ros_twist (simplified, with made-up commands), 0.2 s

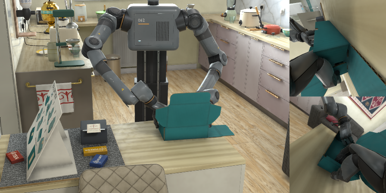R 505 31 926, -1 3 -100, -6 100 3, 31, tips 17 17 124, 25 62 123, 6 66 126, -13 40 67. L 531 224 914, 87 19 -45, -21 98 0, 0, tips 14 -31 109, 24 -46 106, 6 -45 63, -14 -43 56. Base. Camera 2188 -118 1686, -94 3 -34, 3 100 0

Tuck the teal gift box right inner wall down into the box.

right_twist: {linear: {x: 0.000, y: 0.000, z: 0.000}, angular: {x: 0.00, y: 0.00, z: 0.00}}
right_gripper: {position: 0.028}
right_thumb: {thumb_x: 0.000, thumb_y: 0.000, thumb_z: 0.000}
right_index: {index_x: 0.000, index_y: 0.000, index_z: 0.000}
right_middle: {middle_x: 0.000, middle_y: 0.000, middle_z: 0.000}
right_ring: {ring_x: 0.000, ring_y: 0.000, ring_z: 0.000}
left_twist: {linear: {x: 0.000, y: 0.000, z: 0.000}, angular: {x: 0.00, y: 0.00, z: 0.00}}
left_gripper: {position: 0.000}
left_thumb: {thumb_x: 0.000, thumb_y: 0.000, thumb_z: 0.000}
left_index: {index_x: 0.000, index_y: 0.000, index_z: 0.000}
left_middle: {middle_x: 0.000, middle_y: 0.000, middle_z: 0.000}
left_ring: {ring_x: 0.000, ring_y: 0.000, ring_z: 0.000}
cmd_vel: {linear: {x: 0.000, y: 0.000}, angular: {z: 0.00}}
